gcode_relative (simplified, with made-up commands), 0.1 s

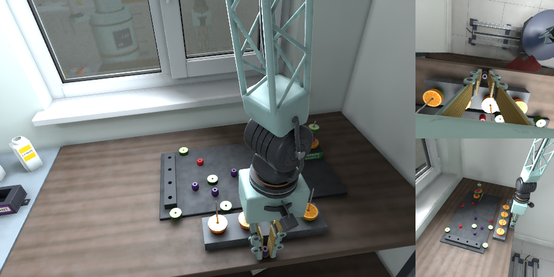R 589 -342 31, 0 0 -100, -53 85 0, 20. Base. Camera 218 -412 659, 69 38 -61, 43 -90 -7

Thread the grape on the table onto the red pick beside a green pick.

G91 G1 X-0.1 Y0.0 Z8.2 A0.0 B0.0 C0.0 S16.3
